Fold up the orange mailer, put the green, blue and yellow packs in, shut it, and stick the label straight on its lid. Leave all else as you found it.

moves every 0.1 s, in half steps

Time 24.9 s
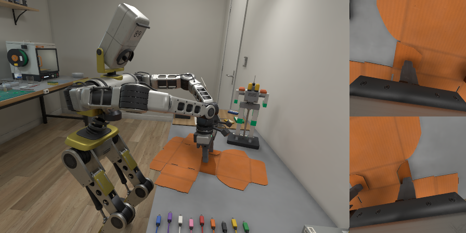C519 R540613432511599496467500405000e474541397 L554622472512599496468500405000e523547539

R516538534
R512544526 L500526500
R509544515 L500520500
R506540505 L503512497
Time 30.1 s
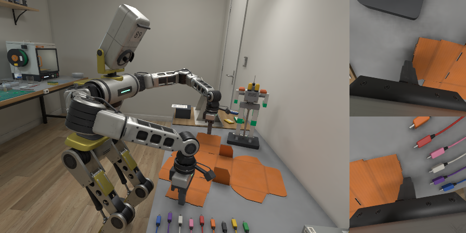C519 R514624384500600499468499405000e447547371 L556614509500600501468501405000e518544568

L509526523
L510548526
L504552514
L498534496
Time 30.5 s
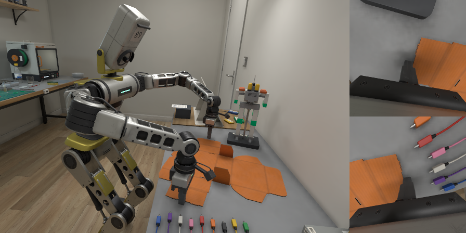C519 R514624384500600500468500405000e447547371 L557624513500600500468500405000e517548570

L494508485
L494482485
L496466486
L494456479
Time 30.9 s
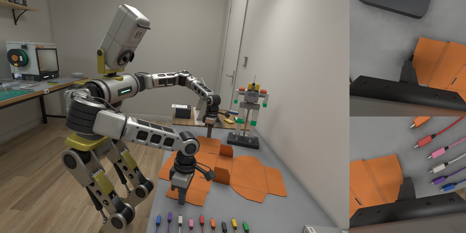C519 R514624384500600499468499405000e447547371 L557620511500600501468501405000e518547569

L490454471e503474487
L486456460
L484462453
R504502508503498500500 L482476446
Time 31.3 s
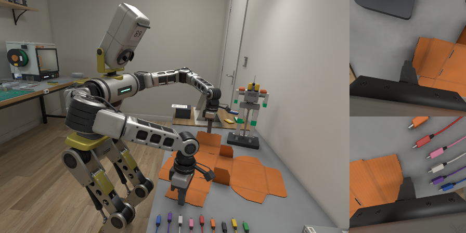C519 R514624383500600499468499405000e447547371 L554610504500600501469501405000e518542565

L480490442
L481504445
L481514448
L482524449
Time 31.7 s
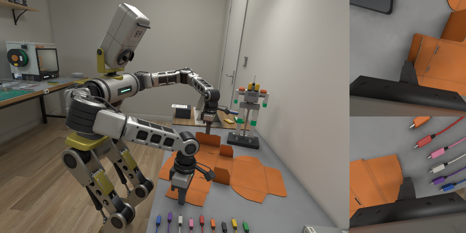C519 R514624384500600499468499405000e447547371 L551610493500600500468500405000e520542557

L485530452
L488540461
L490546471
L494546482
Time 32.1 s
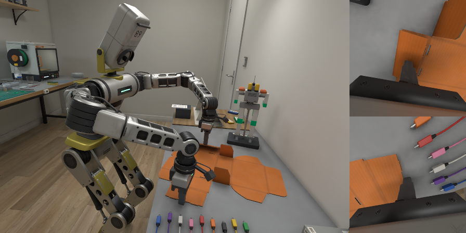C519 R514624384500600500468500405000e447547371 L548620484500600500468500405000e522546550

L496540492
L500532497
L500524500
R503502505 L502524501
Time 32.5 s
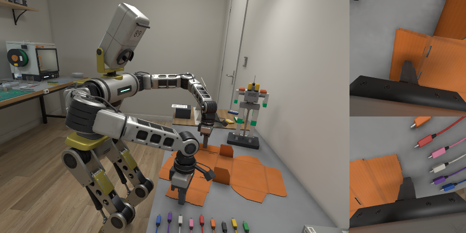C519 R514624384500600500468500405000e447547371 L547623483500600500468500405000e523548548

R505500509 Le500502497
R504494511
R504486511
R507472514
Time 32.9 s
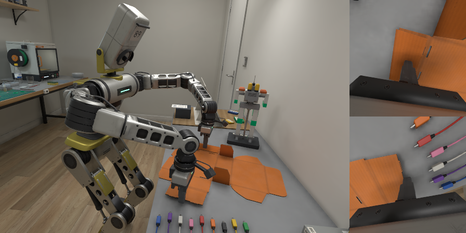C519 R514622384500600499468499405000e447546372 L547623483500600500468500405000e523547548

R509462518
R509456523
R511464522
R503494500
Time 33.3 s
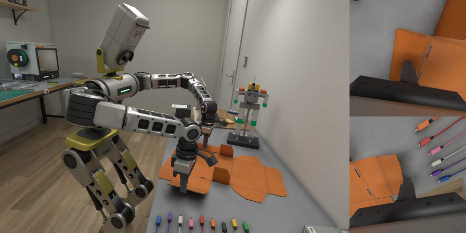C519 R515614387500600499468499405000e447543372 L547623483500600500468500405000e523547548

R495528478e489504494
R495550475
R499552486
R502536501
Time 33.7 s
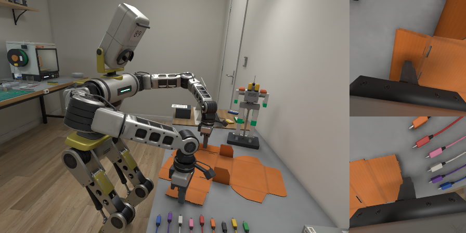C519 R513624384500600500468500405000e446546371 L547623483500600500468500405000e523547548

R507510514
R509484515
R509468515
R511458522
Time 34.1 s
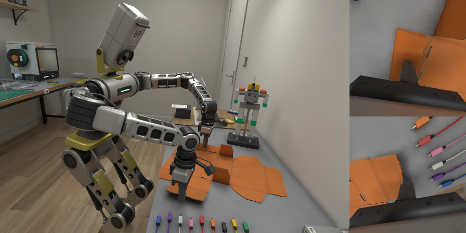C519 R514620385500600499468499405000e447545372 L547623483500600500468500405000e523547548

R513456529
R517458540
R519464547
R521476553
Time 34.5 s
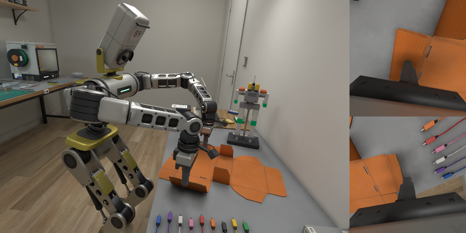C519 R517610393500600499468499405000e449541373 L547623483500600500468500405000e523547548

R521490556
R519504555
R519514552
R520524551e532502524
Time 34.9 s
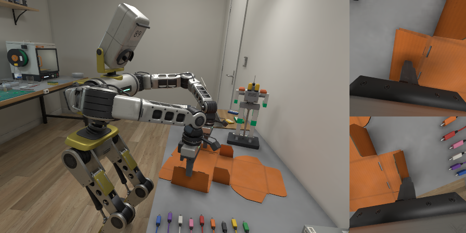C519 R520611405500600500468500405000e455540377 L547623483500600500468500405000e523547548

R519534547
R515542538
R513548529 L500522503
R507548516 L500516503
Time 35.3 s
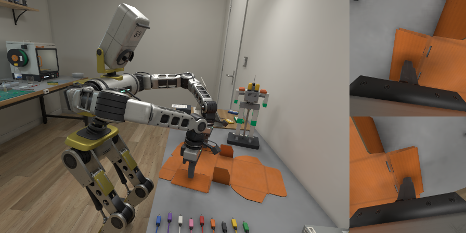C519 R523620413500600500468500405000e461543382 L547623483500600500468500405000e523547548

R505536507 L500504503
R501496498 L502480504
R499458492 L504452508
R494434482 L506432518
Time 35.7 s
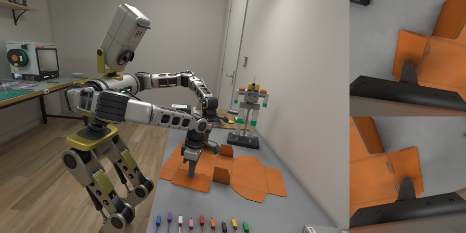C519 R523616412500600500468500405000e461543382 L548616485500600500468500405000e522545549

R490430474 L508428525
R490434465 L512434536
R484444463e471472484 L508444540
R466466482e464474481 L482466537
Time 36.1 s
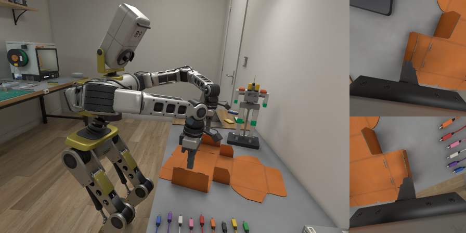C519 R520603405500600500468500405000e455537378 L549603492500600499468500405000e520539557

R442488504e456486474 L452488530
R418498518 L425498534
R406502523 L411504538
R419528519 L424528533e483502546
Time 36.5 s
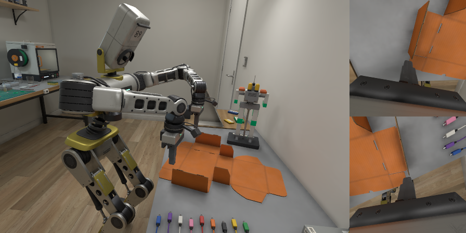C519 R502602409501600500468500405000e443535372 L533603500501600499468500405000e516537568

R443556513 L447556524
R472566506 L474564512
R492556501 L492554504
R499532502 L498532499
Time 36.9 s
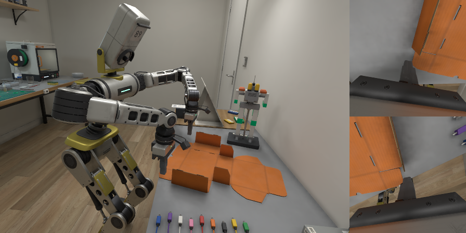C519 R496614410500600500468500405000e440540369 L528614502500600500468500405000e516541571

R500510500 L500510500
R500500500
L500500500
R502504501 L501506498
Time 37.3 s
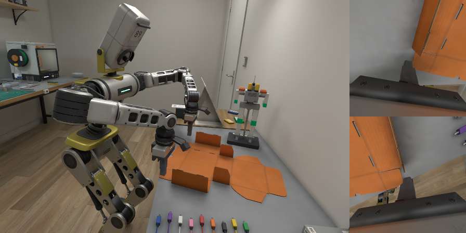C519 R496615410500600500468500405000e440541369 L528615502500600500468500405000e516542571

R502526501 L501526498
R500548503500502500500e513512503 L503546500
R500544503 L501544498
R501528506 L499528494
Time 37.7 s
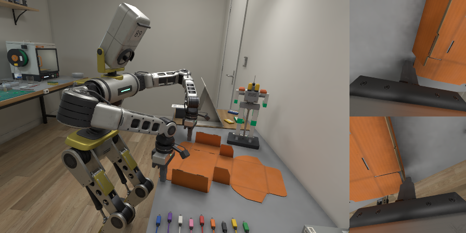C519 R497623410500600500467500405000e443543370 L528624502500600500468500405000e517545570

R502514510 L496514486
R504504511 L494504482500502500500
R504502508 L495494488
L498486493
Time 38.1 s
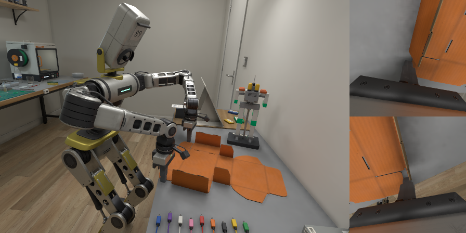C519 R497624412500600499467499406000e444543370 L527624500500600501467501405000e518546567

L498478493
L498472490
L496468489
L496470489
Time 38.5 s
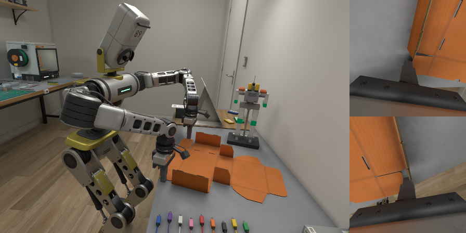C519 R497624412500600499467499406000e444543371 L527618499500600501468501405000e518543567

L502488504
L508510519
L506534521e497512510
L504546511e502514501
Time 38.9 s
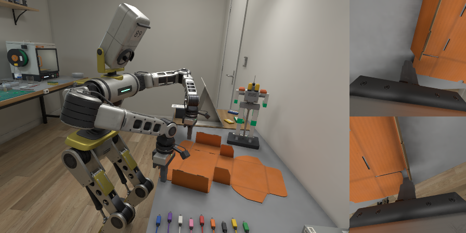C519 R497624412500600500467500405000e444543371 L528622501500600500467500405000e517544569

L498532496
L494508485
L494484485
L496468486
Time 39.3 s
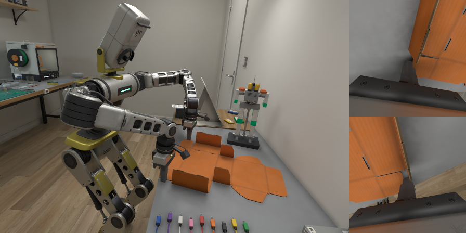C519 R497624412500600500467500405000e444543371 L527622500500600501467500405000e518545567

L495460481
L492458475
L488460467
L486464460
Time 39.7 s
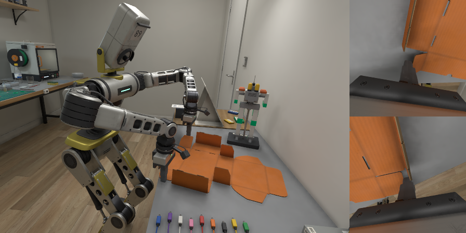C519 R497624412500600500467500405000e444543371 L525613494500600500467500406000e518541565

L484474453
L484486450
L483500452e508492452
L484510453
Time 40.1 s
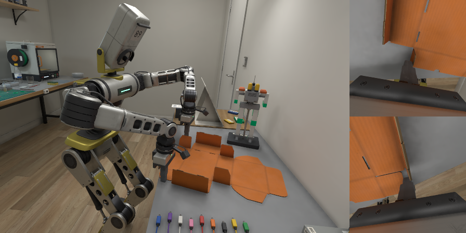C519 R497624412500600500467500405000e444544371 L521611484500600500467500406000e520539555

L486518454
L486528457
L488536464
L490542471
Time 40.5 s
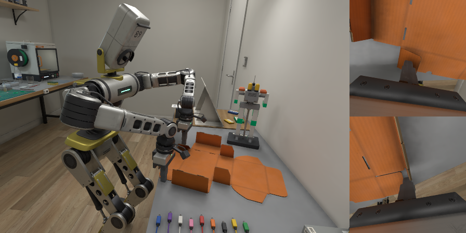C519 R497624412500600500467500405000e444544371 L519617475500600500467500405000e522541545

L496542483
L498538493
L498530499
L500528500
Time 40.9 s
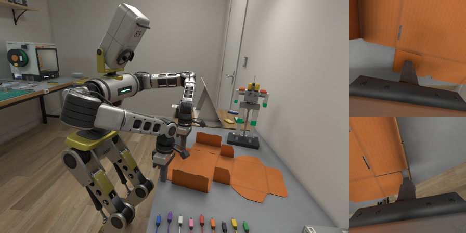C519 R497624412500600500467500405000e444544371 L518622474500600500467500405000e523545542

R502502504 L500528500
R504500508
R504496508
R504488508
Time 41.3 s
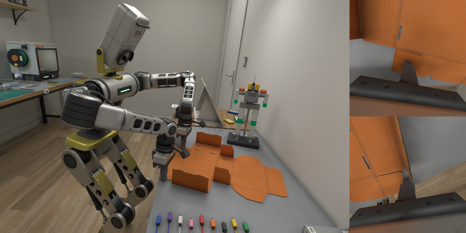C519 R497624412500600499467499406000e445543371 L518622474500600500467500405000e523545542

R505478509
R504470511
R505468512
R505472512
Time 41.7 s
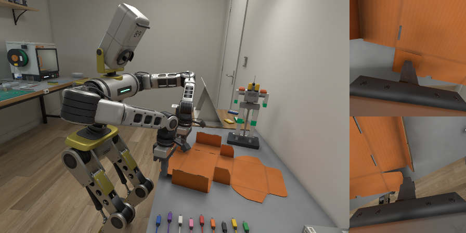C519 R498618414500600499467499406000e444541371 L518622474500600500467500405000e523545542

R501490498
R494512482
R494534479e488508493
R499546489
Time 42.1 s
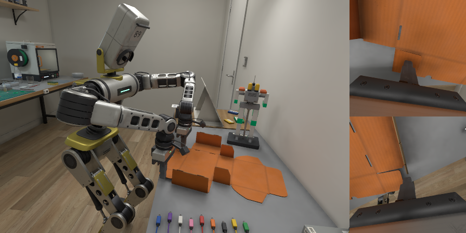C519 R496622411500600500468500405000e443542370 L518622474500600500467500405000e523545542

R506532502
R507510514
R509486515
R507470514
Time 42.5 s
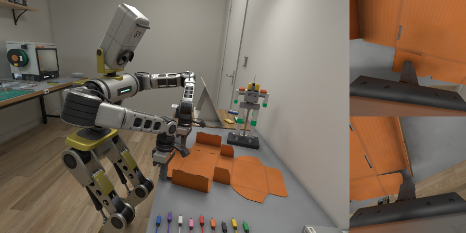C519 R497622413500600500467499406000e445543371 L518622474500600500467500405000e523545542

R509460518
R511458525
R515462533
R515468538
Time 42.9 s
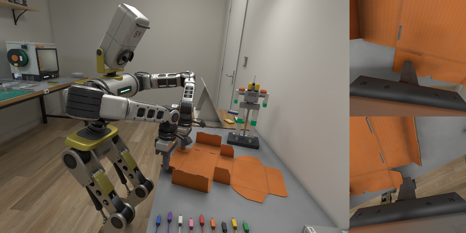C519 R499614417500600499467499406000e447539373 L518622474500600500467500405000e523545542

R517476545
R519488547
R519500547
R519512547e540494530
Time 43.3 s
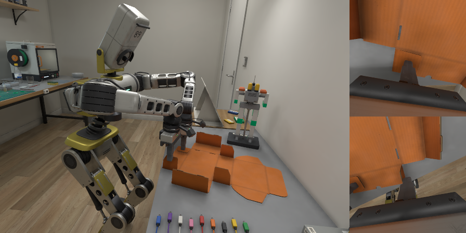C519 R502611429500600500467500405000e454537378 L518622474500600500467500405000e523545542

R519522547
R517530542
R515538536
R511544527
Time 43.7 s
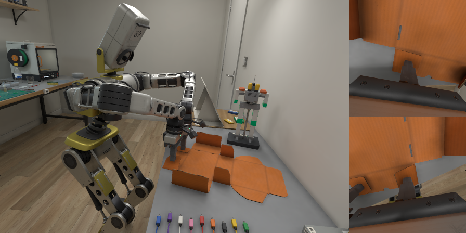C519 R506617438500600500467500405000e462539384 L518622474500600500467500405000e523545542

R509544515 L500520500
R505532504 L500508500
R501496498 L500486503
R499460494 L502460507
